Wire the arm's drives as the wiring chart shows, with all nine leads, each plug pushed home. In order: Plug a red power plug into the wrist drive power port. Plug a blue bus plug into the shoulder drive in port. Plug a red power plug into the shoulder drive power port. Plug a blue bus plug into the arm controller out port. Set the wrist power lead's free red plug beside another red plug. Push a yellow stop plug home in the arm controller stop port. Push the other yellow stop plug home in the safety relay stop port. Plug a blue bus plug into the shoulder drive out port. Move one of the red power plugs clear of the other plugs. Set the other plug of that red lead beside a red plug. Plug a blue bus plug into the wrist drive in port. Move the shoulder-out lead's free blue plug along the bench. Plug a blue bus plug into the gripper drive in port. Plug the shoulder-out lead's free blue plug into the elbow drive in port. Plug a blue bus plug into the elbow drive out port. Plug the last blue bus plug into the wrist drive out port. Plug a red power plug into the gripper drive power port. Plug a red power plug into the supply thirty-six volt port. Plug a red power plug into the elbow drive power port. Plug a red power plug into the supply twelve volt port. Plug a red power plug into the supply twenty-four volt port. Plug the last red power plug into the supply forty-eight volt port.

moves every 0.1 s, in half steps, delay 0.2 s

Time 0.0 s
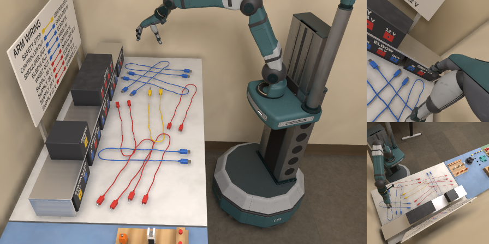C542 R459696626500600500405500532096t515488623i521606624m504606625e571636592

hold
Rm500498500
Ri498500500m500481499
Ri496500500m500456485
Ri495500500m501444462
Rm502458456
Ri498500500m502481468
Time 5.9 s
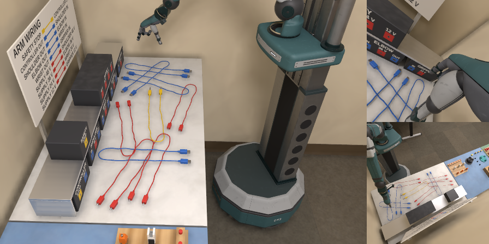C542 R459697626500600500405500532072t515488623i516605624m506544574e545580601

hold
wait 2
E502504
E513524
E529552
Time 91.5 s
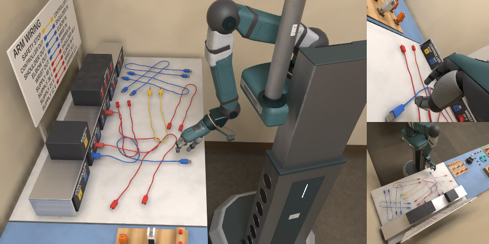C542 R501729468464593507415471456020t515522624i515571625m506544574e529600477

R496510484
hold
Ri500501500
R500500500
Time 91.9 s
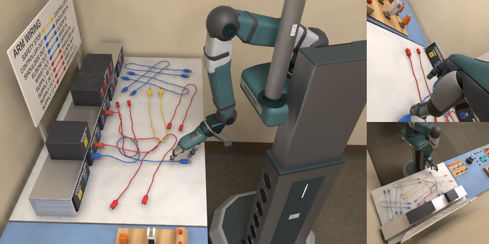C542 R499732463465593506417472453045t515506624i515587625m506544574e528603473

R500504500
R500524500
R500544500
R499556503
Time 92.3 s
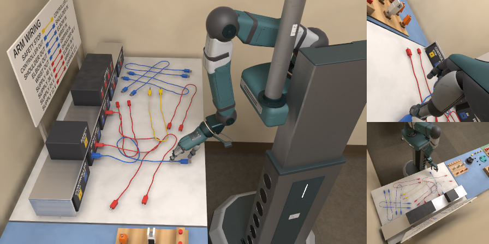C542 R499733463465593506417472453046t515505624i515588625m506544574e528603473

R500554506499502503500
R503534527498508501500
R501512548500512500500
R496500558500514500500
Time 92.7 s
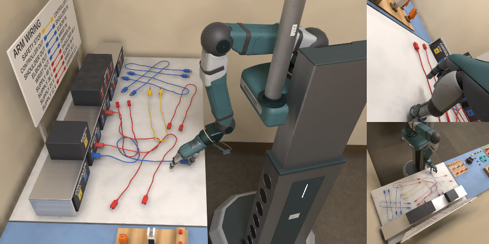C542 R500745464465593506416471454046t515505624i515588625m506544574e525615473

R494500559500516500500
R487500557500516500500
R483500557500514500500
R475498554500514500500
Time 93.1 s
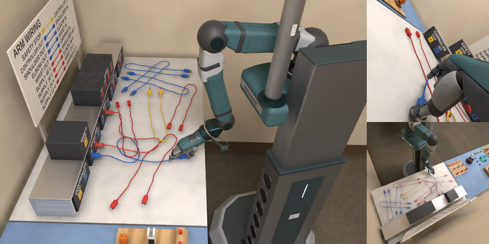C542 R498745476466593509412471463046t515506624i515588625m506544574e523617481

R471500554500514500500
R463500551500512500500
R462496544502510499500
R470484532501508502500
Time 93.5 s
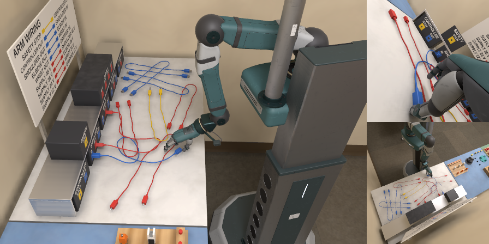C542 R493745487467594513408471473046t515506624i515588625m506544574e522616490

R484474518
R492480508500502500500
R499492503
hold
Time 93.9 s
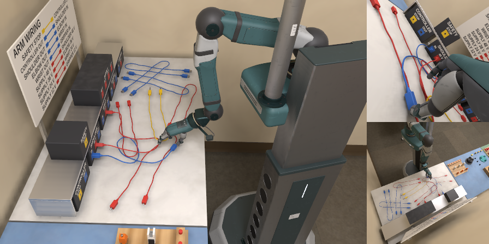C542 R487741492467593514407471477046t515506624i515588625m506544574e522613495

hold
hold
R501490502483514496500t500506500i500493500
R502480504466528492500t500512500i500487500
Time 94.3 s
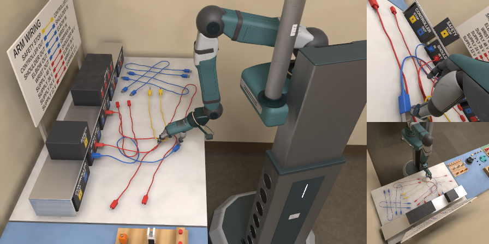C542 R487741493467593515407471477046t515506624i515588625m506544574e522611495

R504474505461534490500t500512500i500487500
R504474505461534490500t500511500i500488500
R504476505461536490500t500509500i500495500
R505478507461536490500i500495500
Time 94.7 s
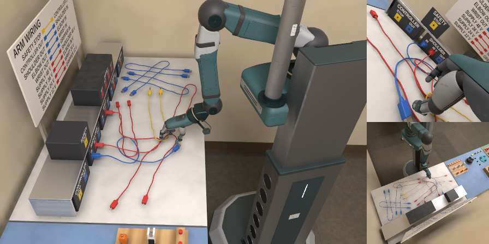C542 R488737493474597498403474502029t515516624i515576625m506544574e524607496

R505476507461536490500t500502499i500495499
R506476504463536490500t501515496i502480495m501500498
R506478504464538491500t500505499i500494499m501500500
R506480504466536492500t501517496i502486496m500500498
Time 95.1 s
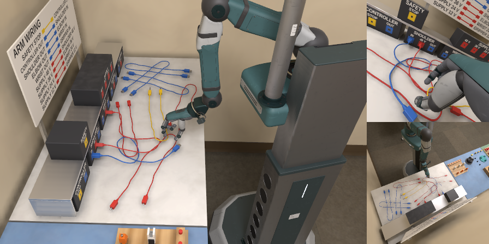C542 R489732493478595477407486534018t515523624i516569625m506544574e526600498

R503486503478522494500t499493502i498511503m500500502
R501494502
Rm500500502
hold
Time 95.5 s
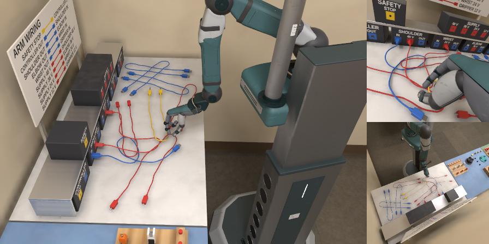C542 R490728493477590463415500553006t515532623i516562624m506544573e528595499

R501504502500500500500t500501501i500498500
R508520499495504504500t501512498i501489497m500500499
R514540496491510508500t500505500i500495500m499500500
R517554495489512509500t501513497i502488497m500500499
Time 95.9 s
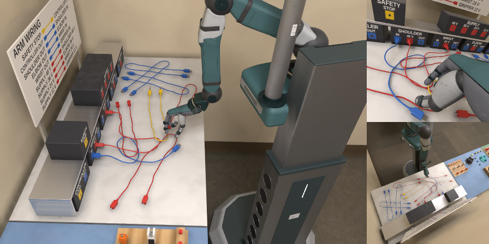C542 R490729493476590463416500554016t515525624i515568625m506544574e528595500

R517558495489510509500t500498501i500502501m500500501
R514554498490508507500t501509498i501492498m500500499
R510550498493506505500t500494502i499506502m500500501
R506540500t500495501
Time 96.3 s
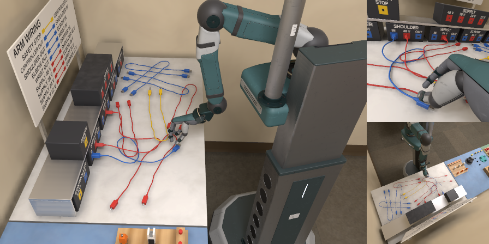C542 R493740491468585458420500560003t515534623i516560624m506544574e523608499

R503530501
R501516502
hold
hold
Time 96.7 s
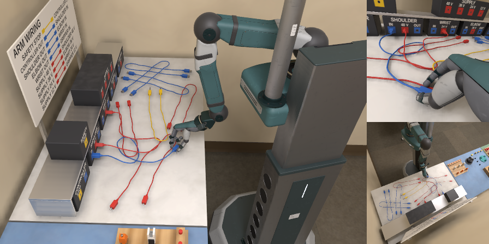C542 R494748491466583456421499561009t515530624i516563625m506544575e521619499

Ri499501500
Rt500505500i500495500
hold
Rt500505500i500495500
Rt499500500
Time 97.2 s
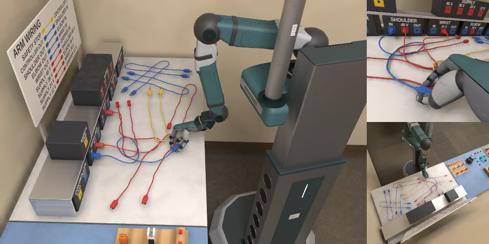C542 R494748491465583457421499561007t515531624i516562626m506544575e521619499

Rt500505499i501493498m500500498
Rm500500497
Rm500500497
R501502497m500500497
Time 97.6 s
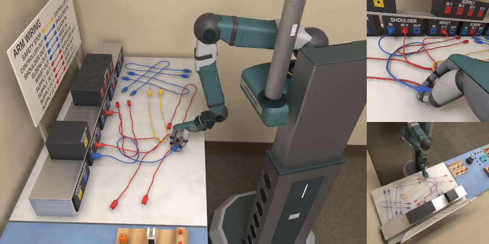C542 R494748492465583457421499561004t515533625i516560626m506544574e521619500

R501502497501498497500m500500497
R498502496514486487500m500500497
R496502495528470479500
R497500493534462477500
R497502493534458479500
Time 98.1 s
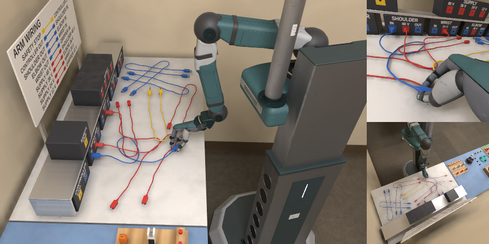C542 R494748491470586459419499558004t515533625i516560626m506544570e521618499

R496504491536454483500
R498504490535454485500
R500504489535452490500
R502506488534452492500
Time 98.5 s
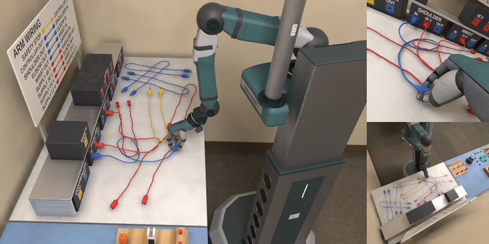C542 R493748491491597477405499532004t515533625i516560625m506544569e523610498

R502506488533452495500
R503508488534452499500
R504508490534450503500
R506510489535452505500
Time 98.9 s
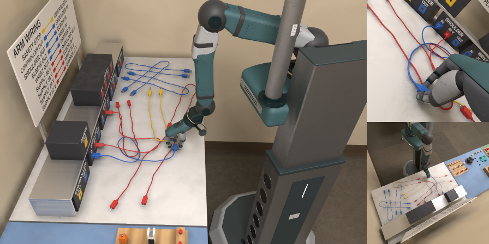C542 R493748491499600500400499498004t516533625i516560625m506544569e523607495

R506510489534452508500
R509510490534454509500
R509512490534456514500
R509512492534456518500
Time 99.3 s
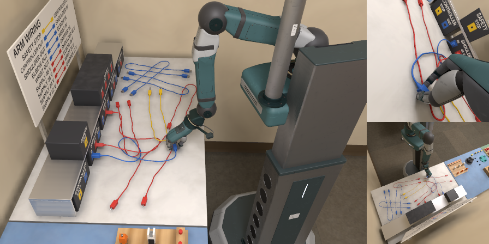C542 R493748491490597523407499464004t516533625i516559625m506544569e523608492

R512512493535458522500
R512512493535462526500
R511514495534466529500
R509514496532470530500
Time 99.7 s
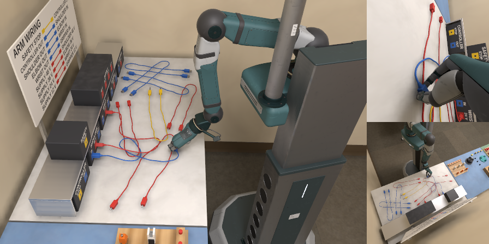C542 R494748490467586539422499437004t516533625i516559625m506544569e522613490

R507510497521480519500
R506508498509492507500
hold
hold
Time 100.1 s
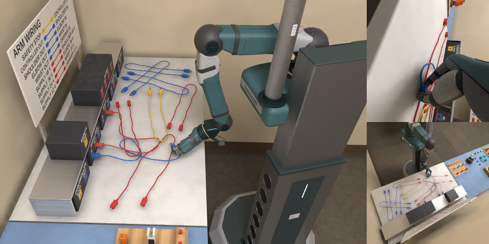C542 R494749490443568546436499423004t515533625i516560625m506544569e521624487

Rt501508498i501492498
R500500500t502518494i503483494
R500480500t504529487i505472487m500500498
R499458498t505534484i507468483m500500497
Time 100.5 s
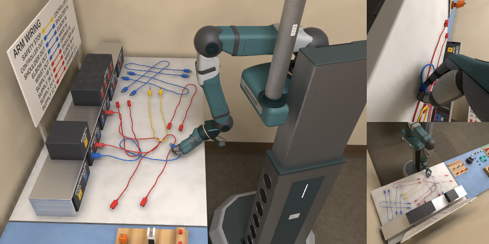C542 R495749490442567546437500422004t514533625i516559626m506544569e521624487

R501448497i506468483
R502452499t504532485i506467483m500500497
R501472502m500500497
R498490501
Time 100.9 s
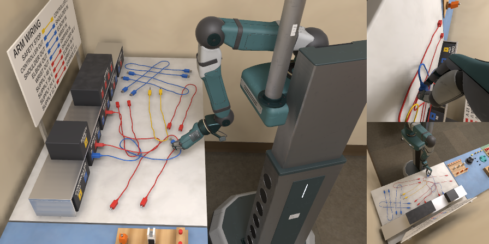C542 R495740490442567546437500422002t515535624i516559625m507544566e522617487

hold
hold
R502480484497498499500
R502460464493496499500
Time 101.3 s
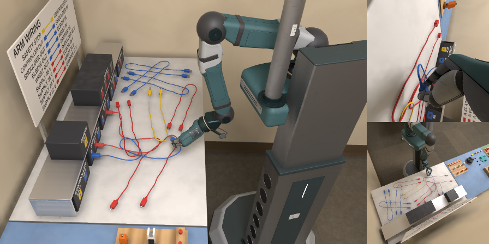C542 R494738490442567546437500422002t514535624i516559625m507544563e522613487

R502450454491494499500
R501450452491494499500
R500454459491496499500
R500462465493496499500
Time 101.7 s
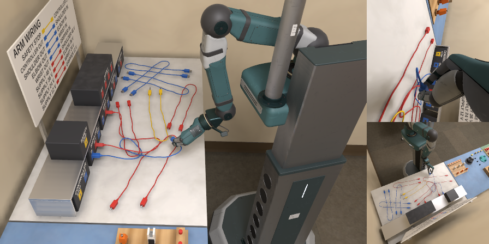C542 R495730482442570541440497420002t514535624i516559625m507544563e525606483

R502480480
R501494491
R499500498
hold
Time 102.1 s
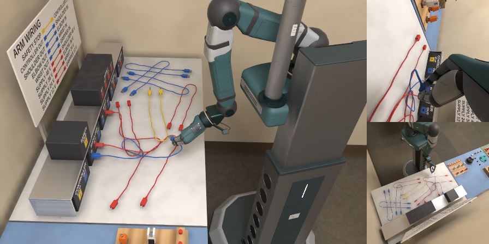C542 R495724476441572537442494419002t514535624i516559625m507544563e529597479

hold
B501500500
B507500506
B518500516
R501500502499500498500 B530501527
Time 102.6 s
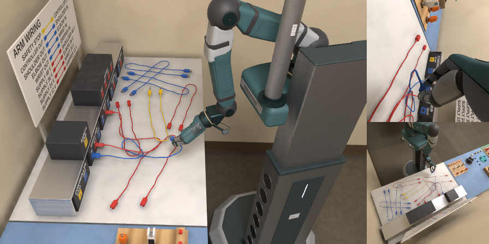C542 R495724476441572537442494419002t514535624i516559625m507544563e529597479

R501500502 B541501538
B551502546
B558503552
B563503556
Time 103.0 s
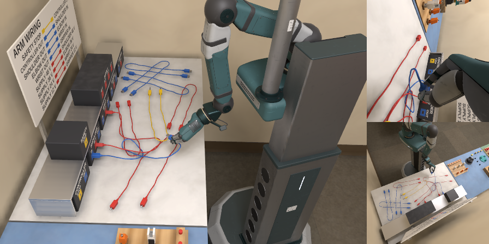C542 R493724479439572533447494415002t514535624i516559625m507544563e527597485

R499500498t506532485m500501499 B565504557
B566504558
B564504555
R500500500 B560503551
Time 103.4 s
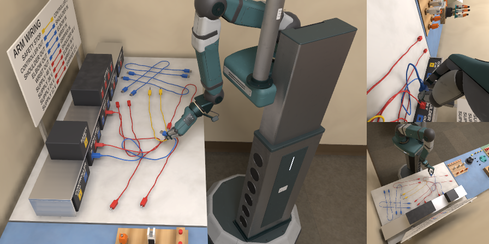C542 R486724485435572522462494408002t514535624i516559625m507544563e519597496

B552503545
B544502537
B534501528
B522501518
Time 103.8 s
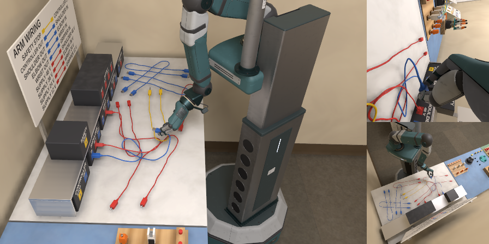C542 R479724490432572512477494403002t514535624i516559625m507545563e510597506

B510501509
R502498500 B505501507
B508501517
R498500502 B515501531
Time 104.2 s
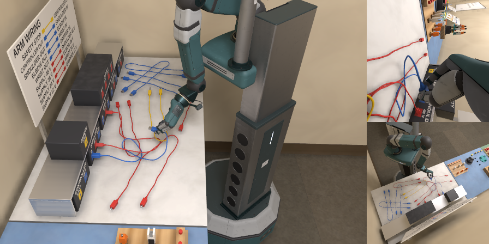C542 R476724492432573508483494402002t514535624i516559625m507545563e506597510

B521501543
R500500500 B527502553
R502500498 B532502562
B535503568
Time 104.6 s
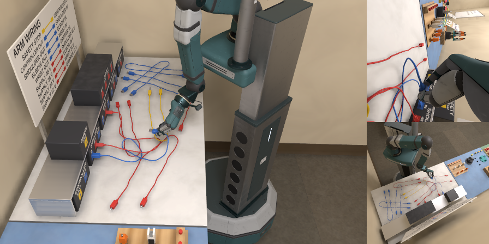C542 R477724488431572502491494401002t514535624i516559625m507545563e505597509

R500500500 B537503573
B539503575
B538503574
B536503572
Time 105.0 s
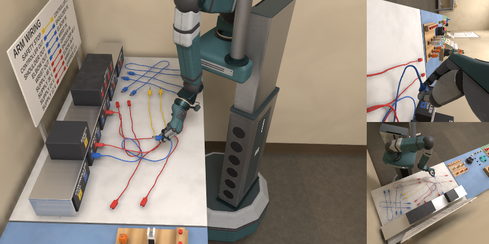C542 R481724479432572488512494401002t514535624i516559625m507545563e505597505

B533503566
Rt507532485 B530502558
R500500500 B525502548
B519501537
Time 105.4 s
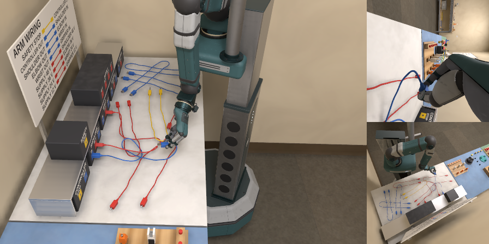C542 R487724471436572473533494406002t514535624i516559625m507545563e504597502

R500500500 B512501524
B505501512
hold
hold
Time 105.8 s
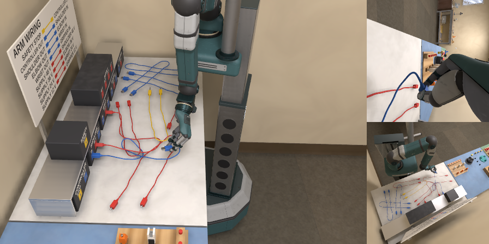C542 R490724468440572467543494410003t515534624i516558625m507545562e504597500

B500500500
hold
hold
hold
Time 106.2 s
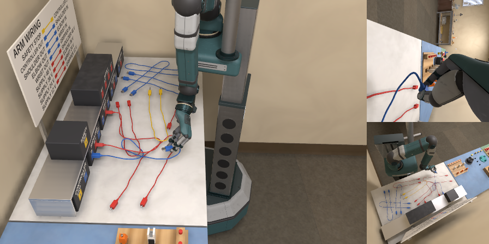C542 R490724468440572466543494410003t515534624i516558625m507545562e504597500

R473506492500506500500
R445512479498512499500
R423518472500518497500
R411520470500520497500
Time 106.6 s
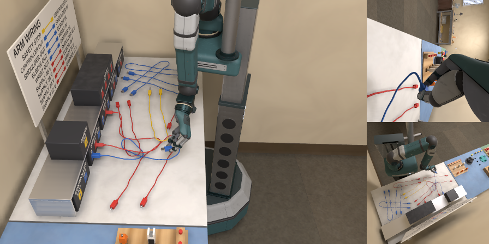C542 R488724467439572467542494409003t515534624i516558625m507545562e502597500

R407520469498520499500
R404520469498518499500
R404520469498518499500
R405520468497518498500
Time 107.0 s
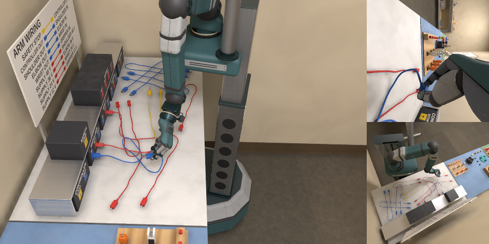C542 R470729461437573475529493405003t515534624i516558625m507545562e493601502

R407520469498516499500
R408520470498514499500
R414518473498514499500
R425516476498512499500
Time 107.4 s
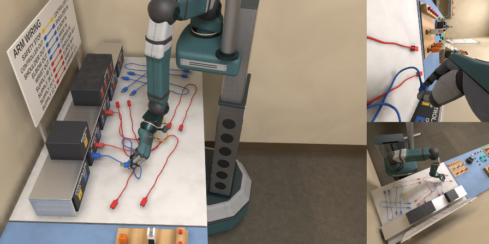C542 R450733454435574482517491402003t515534624i516558625m507545562e484607504

R439512480498508499500
R456510485498506499500
R475506493
hold
